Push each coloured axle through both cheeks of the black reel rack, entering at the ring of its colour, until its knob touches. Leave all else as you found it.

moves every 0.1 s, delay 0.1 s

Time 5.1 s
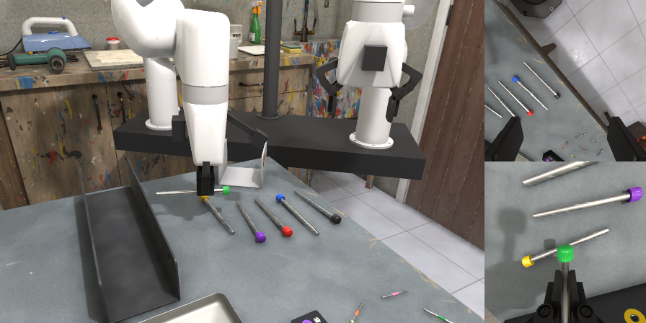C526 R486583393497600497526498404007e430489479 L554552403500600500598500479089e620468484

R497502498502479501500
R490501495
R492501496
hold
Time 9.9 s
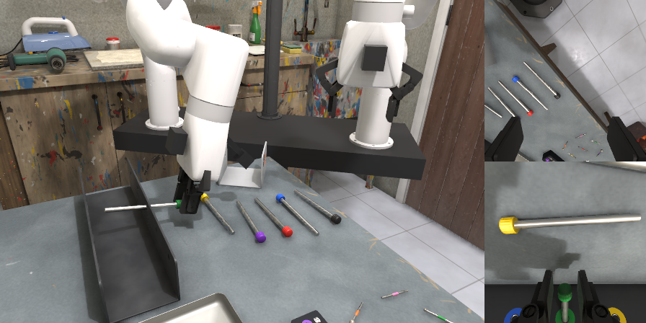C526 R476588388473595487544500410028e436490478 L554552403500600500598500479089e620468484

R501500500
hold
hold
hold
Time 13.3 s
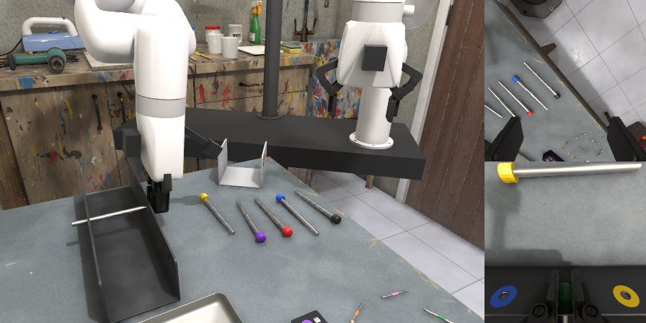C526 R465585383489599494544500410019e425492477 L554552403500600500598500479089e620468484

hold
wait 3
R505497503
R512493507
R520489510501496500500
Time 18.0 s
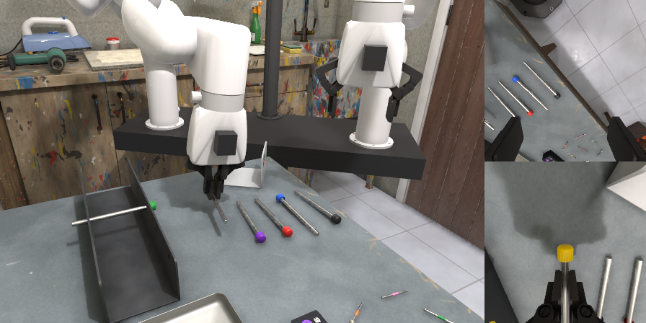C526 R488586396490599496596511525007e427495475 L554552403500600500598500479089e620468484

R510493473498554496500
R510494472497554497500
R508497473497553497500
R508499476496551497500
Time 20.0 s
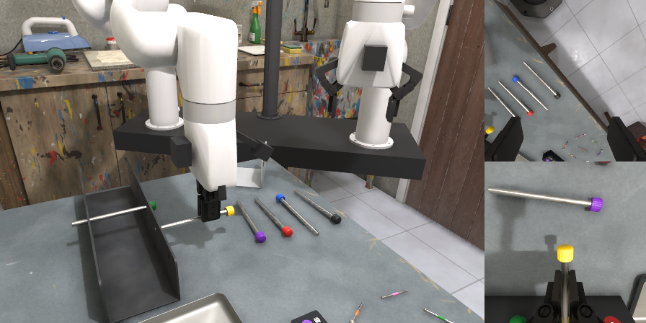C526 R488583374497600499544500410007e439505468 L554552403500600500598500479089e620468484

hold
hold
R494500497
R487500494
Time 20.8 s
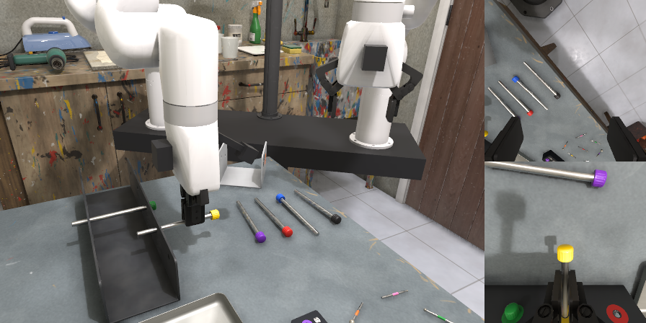C526 R480583370497600498544500410007e437506467 L554552403500600500598500479089e620468484

R481500490
R483500492
R489500495
hold
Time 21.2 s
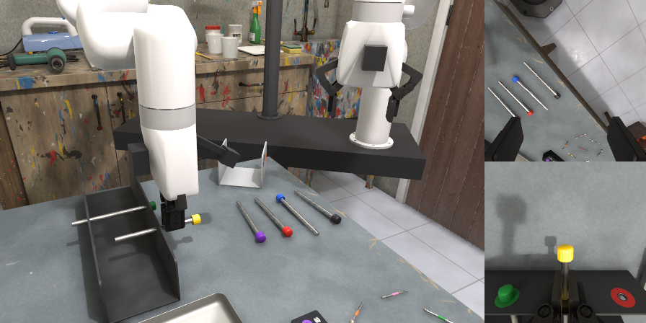C526 R473583367497600498544500410007e436508467 L554552403500600500598500479089e620468484

hold
hold
hold
R500500500501500500521
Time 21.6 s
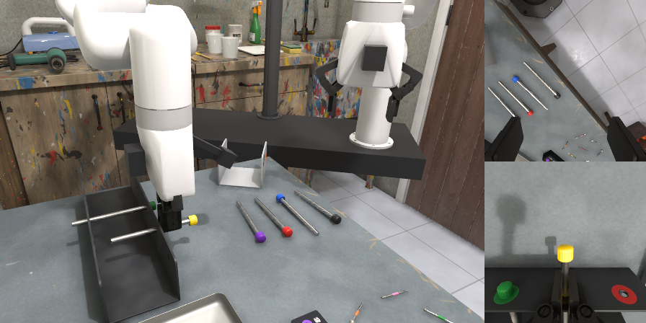C526 R473583367497600498544500410007e436508467 L554552403500600500598500479089e620468484

hold
hold
hold
hold
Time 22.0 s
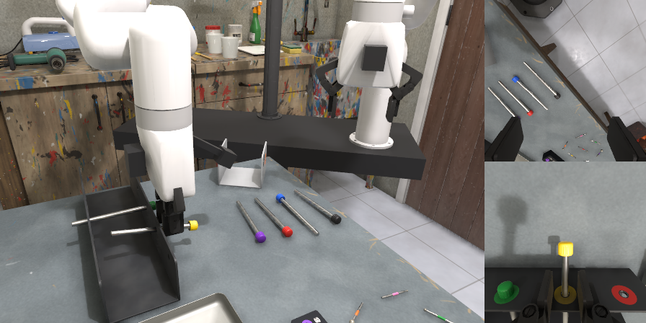C526 R473583367497600499544501410028e436509466 L554552403500600500598500479089e620468484

hold
R506503503498500503500
R513505506495500508500
R521508510493500512500
R523508510493500514500
R519509510494500513500
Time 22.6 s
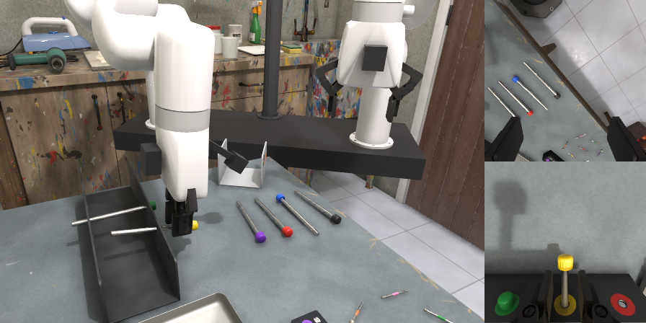C526 R479585370486599493544500410028e441505468 L554552403500600500598500479089e620468484

R517508508494500511500
R510504505496500507500
R504501502498500503500
hold
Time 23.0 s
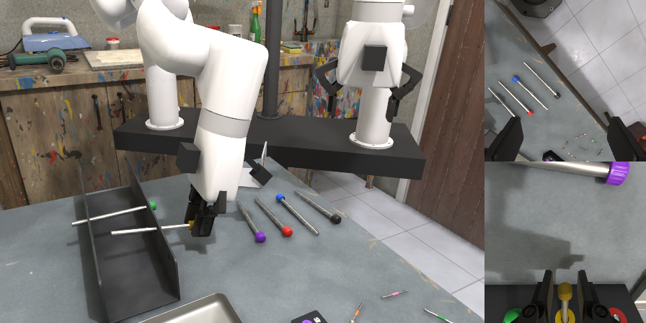C526 R484588372474596487544500410028e446504469 L554552403500600500598500479089e620468484

R500500500500500500472
R501500500
hold
hold
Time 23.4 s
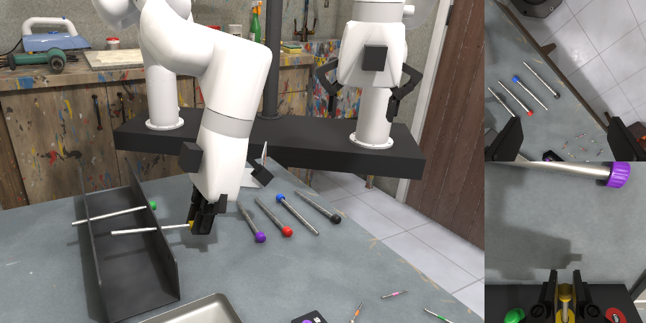C526 R484588372473595487544500410015e446504469 L554552403500600500598500479089e620468484

hold
hold
R499497499502500496500
R498495499504500492500
R496493498505500490500
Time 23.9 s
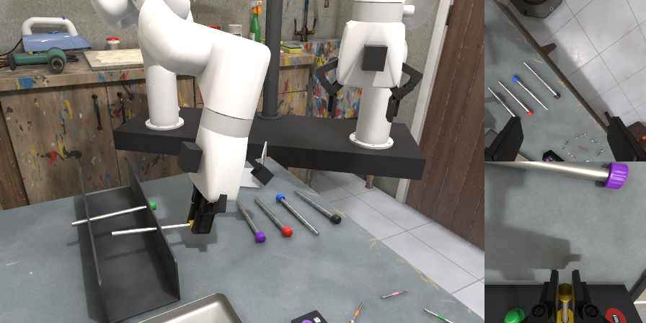C526 R484587372478597489544500410015e444504469 L554552403500600500598500479089e620468484

R495493498505500490500
R495495498504499492500
R492496496502500494500
R495498497501500497500
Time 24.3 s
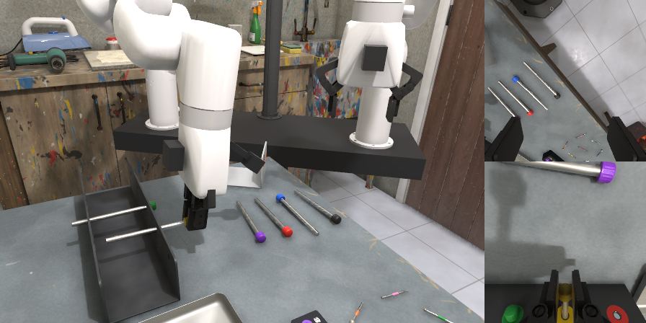C526 R481585371489599494544500410015e440504468 L554552403500600500598500479089e620468484

R498499499
hold
hold
hold
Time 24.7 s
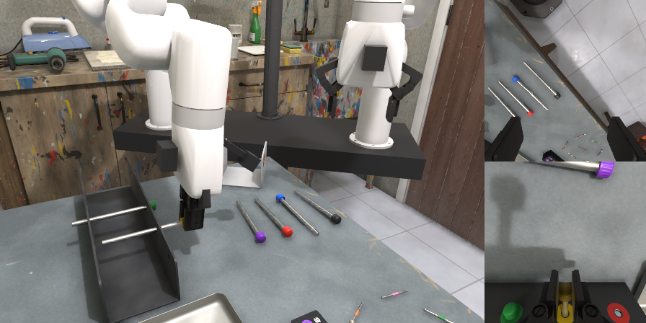C526 R481585371490599494544499410015e439505468 L554552403500600500598500479089e620468484

R497500498
R495500497
R493500496e495505498
R494500497e495504498
R494500497
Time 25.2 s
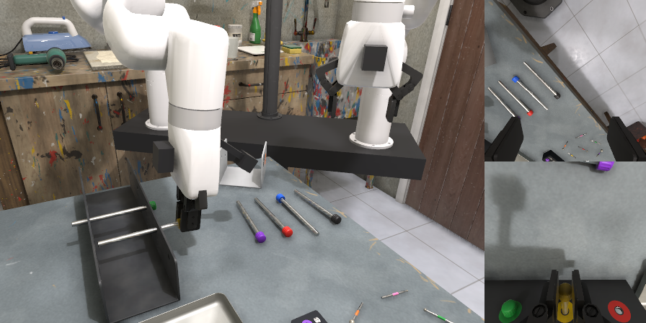C526 R479585370489599494544500410015e439505468 L554552403500600500598500479089e620468484

R495500498
R496500498
hold
hold
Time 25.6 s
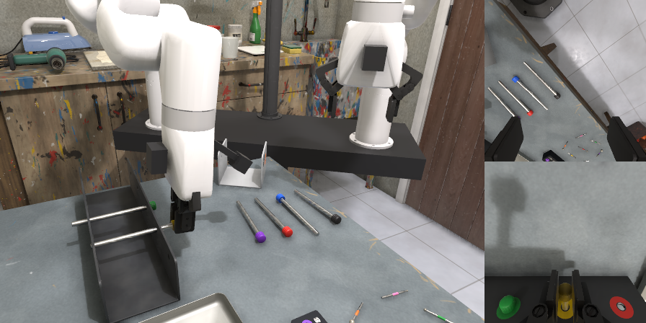C526 R477585369489599494544499410015e438506468 L554552403500600500598500479089e620468484

hold
hold
R496500498
R491500496
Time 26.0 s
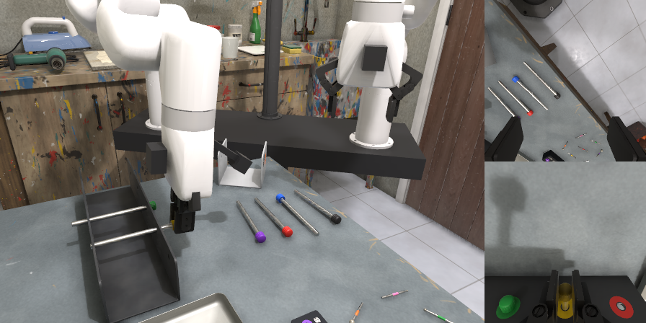C526 R477585369489599494544500410015e438506467 L554552403500600500598500479089e620468484

R488500494
R488500494
R492500496
R494500497
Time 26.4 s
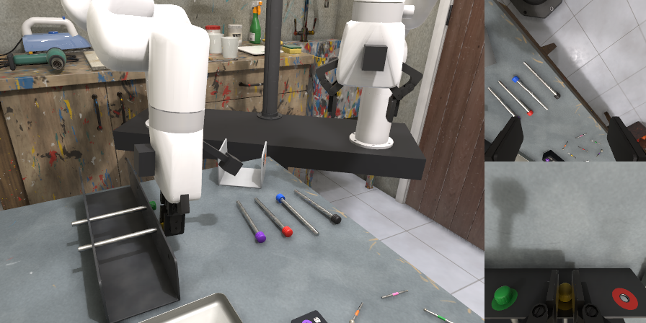C526 R473585367490599494544500410015e437507467 L554552403500600500598500479089e620468484

R496500498
hold
hold
R498500499500500500513
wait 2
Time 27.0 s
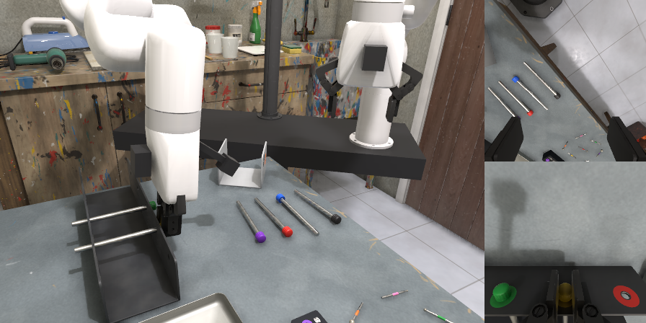C526 R473585367490599494544499410018e437507467 L554552403500600500598500479089e620468484

hold
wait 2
R505497503
R513493507500501500500
R523488511500507499500
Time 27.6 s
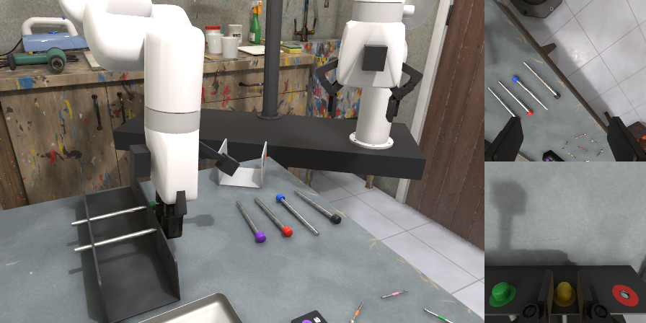C526 R473584367490599494544500410028e437507467 L554552403500600500598500479089e620468484

R527487513500516499494
R526489513499531498500
R527492514497544497500
R530496515496550497500
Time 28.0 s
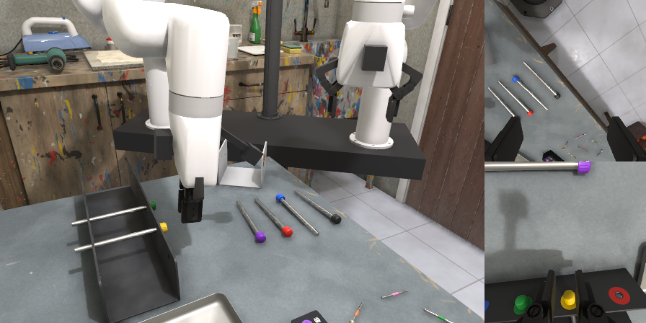C526 R483580372491599496516498401022e442503469 L554552403500600500598500479089e620468484

R534501516496552497500
R534506516496552497500
R533508516495553498500
R531510515495552499500
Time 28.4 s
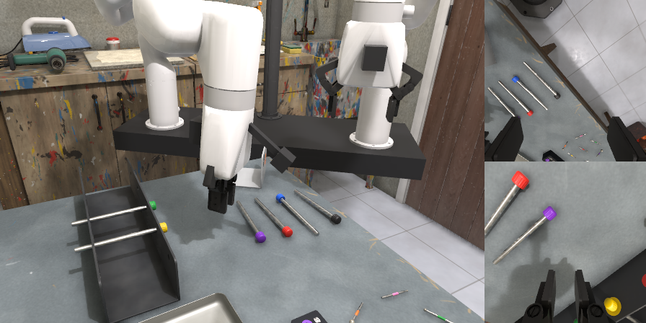C526 R496580378492600497448493415022e448500471 L554552403500600500598500479089e620468484

R529512514495549500500
R519513510496540501500e514504501
R513511506497529501500
R507506503498517501500
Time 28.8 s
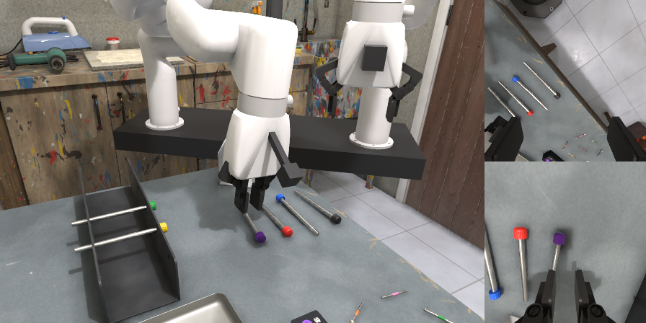C526 R506585383489599496409489461022e454501472 L554552403500600500598500479089e620468484

hold
hold
hold
hold
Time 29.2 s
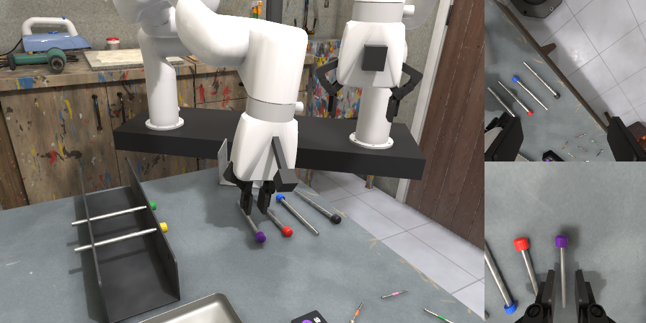C526 R507586383488599496405487470022e455502472 L554552403500600500598500479089e620468484

R500506500500499499500
R500512500
R499517501501499500500
R500517501
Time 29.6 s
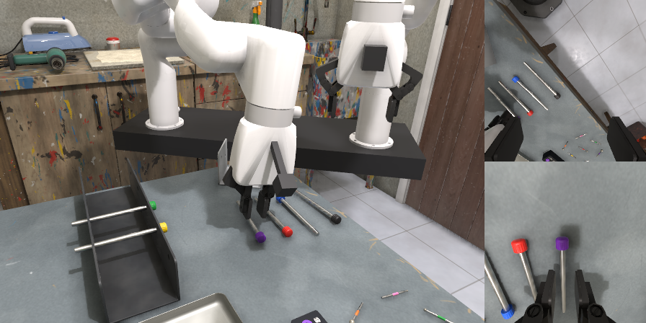C526 R507589383489599496406488469022e455502472 L554552403500600500598500479089e620468484

R500515500500499500500
R499513499
R500508500
hold
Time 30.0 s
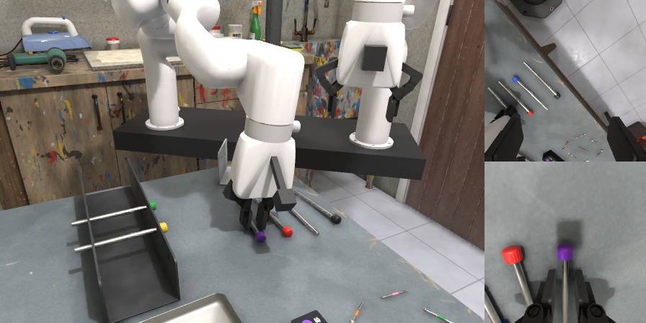C526 R507595383489599497406488468022e455505471 L554552403500600500598500479089e620468484

hold
R500500500500500500478
hold
hold
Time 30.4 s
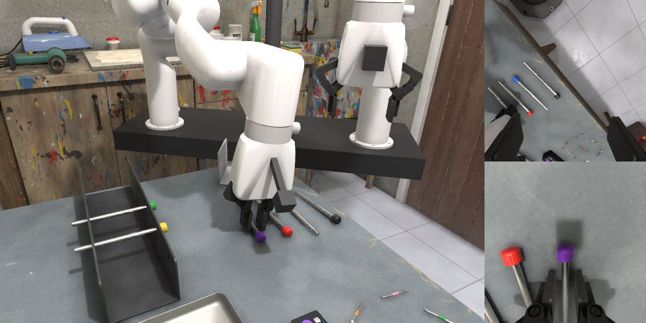C526 R507595384489599496406488468009e455505471 L554552403500600500598500479089e620468484

hold
hold
hold
R500491500
R499482501500498500500
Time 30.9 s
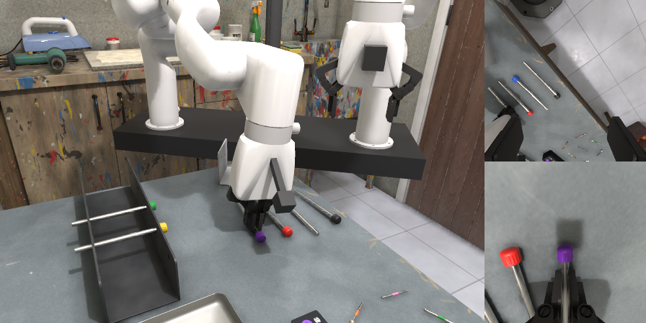C526 R507595384489599497406488468007e455505471 L554552403500600500598500479089e620468484

R495476505500491499500
R488478512501481499500
R477485522502468499500
R471486530503459498500
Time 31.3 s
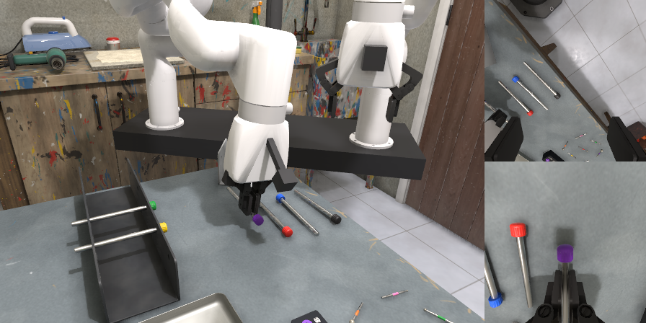C526 R502586388491599495416489447007e449495475 L554552403500600500598500479089e620468484

R465490538503455498500
R462493541504456498500e459466530
R461494543504456499500
R461495541504457500500
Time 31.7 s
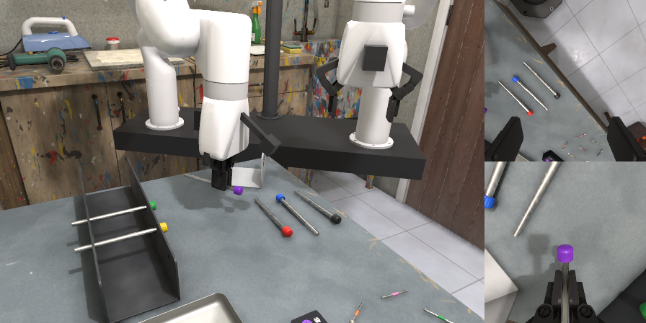C526 R488582403496600494461493408007e434480487 L554552403500600500598500479089e620468484

R461497542505456500500
R462498540505455501500
R467500535504458501500
R474502528503462501500
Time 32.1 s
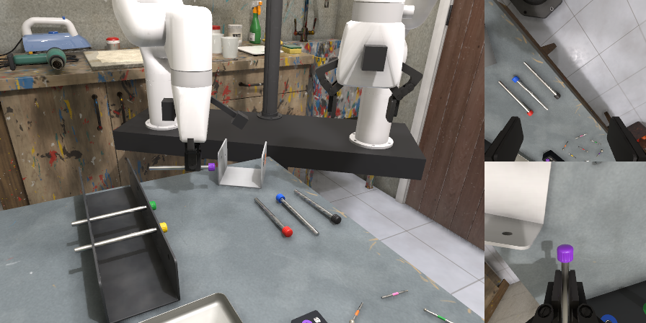C526 R474581418497600497519497402007e427472501 L554552403500600500598500479089e620468484

R481505517503474501500
R487507507502485500500
R494505502501494500500
hold
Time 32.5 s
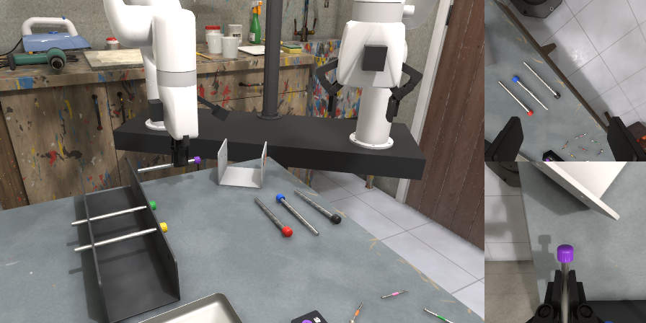C526 R468584423497600498544500410007e425470505 L554552403500600500598500479089e620468484

hold
R497499498
R495499497
R493499496
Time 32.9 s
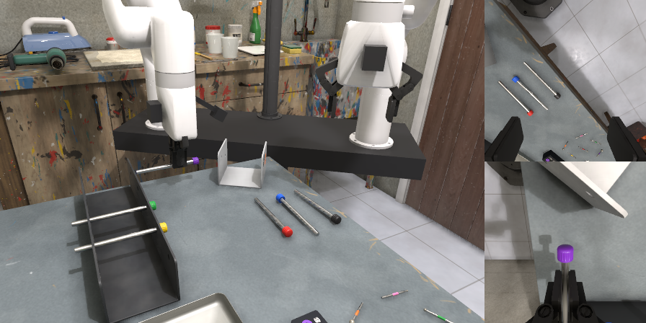C526 R467583422497600498544500410007e425470505 L554552403500600500598500479089e620468484

R494500497
R495499497
R495500498
hold
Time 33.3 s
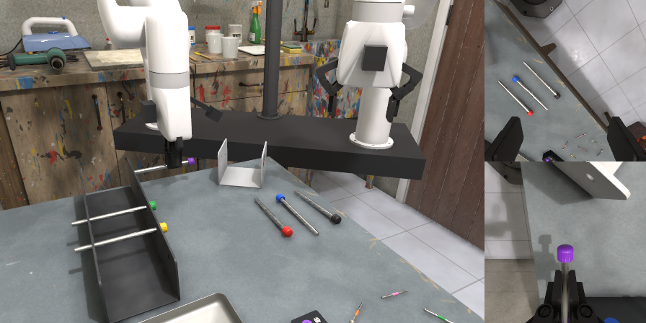C526 R465583422497600498544500410007e424470504 L554552403500600500598500479089e620468484

hold
hold
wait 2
R494500497
R487500493e492503497
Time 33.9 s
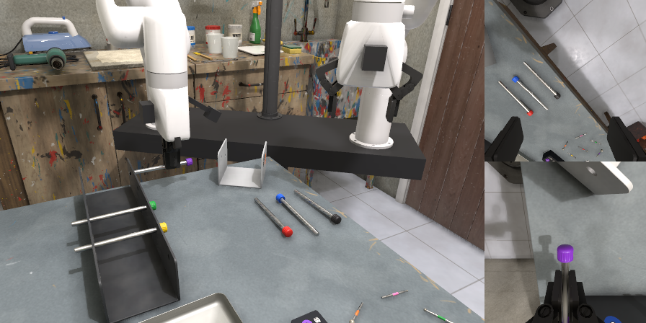C526 R464583421497600498544500410007e424470504 L554552403500600500598500479089e620468484

R480500490
R480500490
R481500490
R479500490
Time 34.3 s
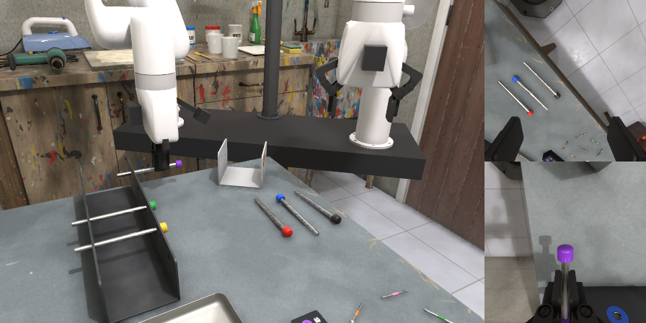C526 R458583418497600498544500410007e421471504 L554552403500600500598500479089e620468484

R480500490
R483500492
R490500495500500501500
hold
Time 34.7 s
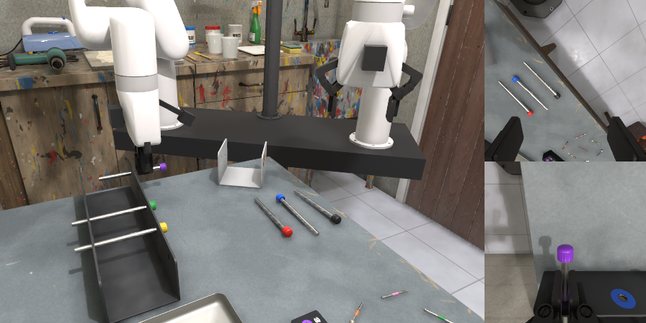C526 R451583415497600498544500410007e418473503 L554552403500600500598500479089e620468484

hold
hold
R500500500
R500500500500500500521
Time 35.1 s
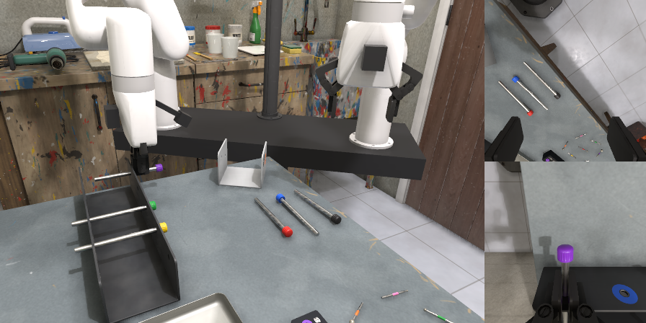C526 R450583414496600498544500410007e418473503 L554552403500600500598500479089e620468484

hold
hold
hold
hold
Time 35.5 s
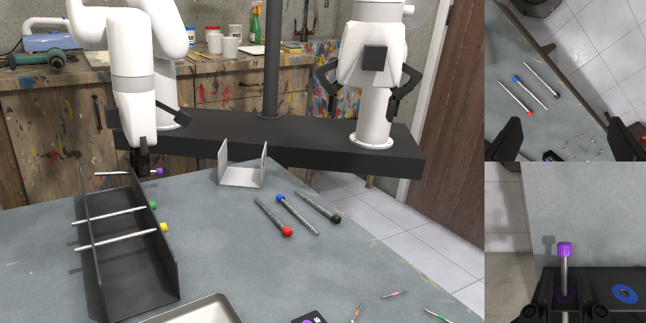C526 R450583414496600498544500410028e418473503 L554552403500600500598500479089e620468484

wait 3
R506502503499500503500
R513505506497500507500
R521508510494499511500
R520508510493500513500
R519508511494500513500
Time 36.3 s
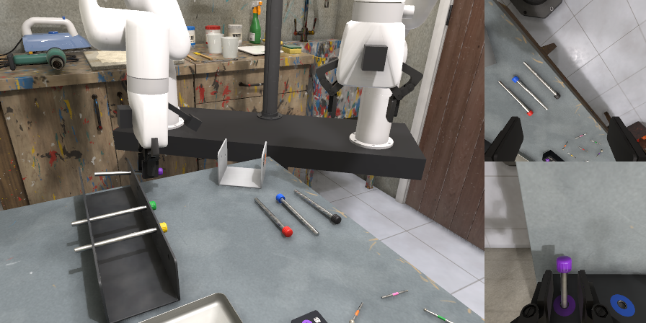C526 R454585416489599495544500410028e422472502 L554552403500600500598500479089e620468484

R518505508494500511500
R510504505496500507500
hold
hold
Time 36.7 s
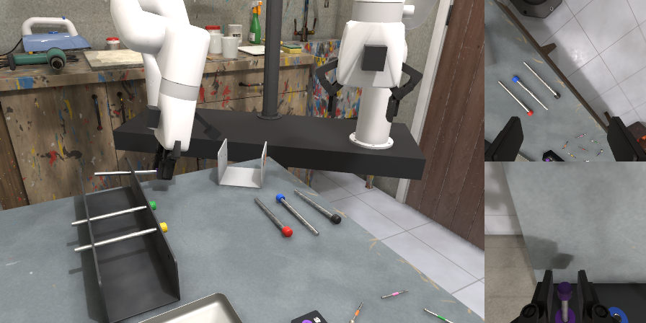C526 R460588419474596487544500410028e429471501 L554552403500600500598500479089e620468484

R500500500500500500472
hold
hold
hold
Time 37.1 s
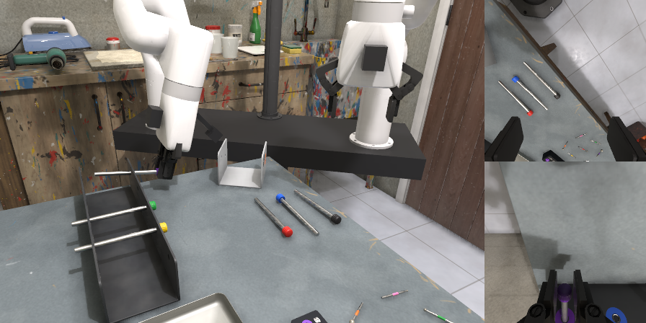C526 R460588419474596487544500410015e429471501 L554552403500600500598500479089e620468484

hold
hold
R499498500502500497500
R498496499504499493500
R496494498505499490500
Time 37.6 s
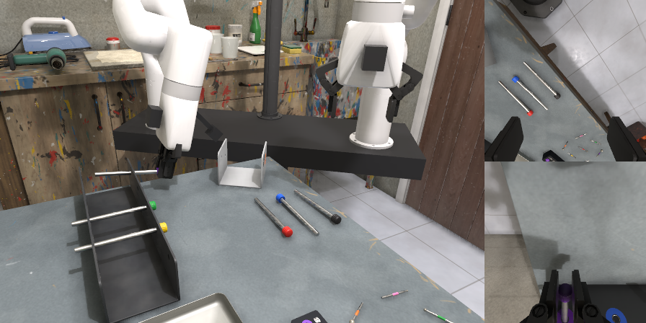C526 R460587419478597489544500410015e428471502 L554552403500600500598500479089e620468484

R496494497505500490500
R495495497504500492500
R494496497503500495500
R496498498
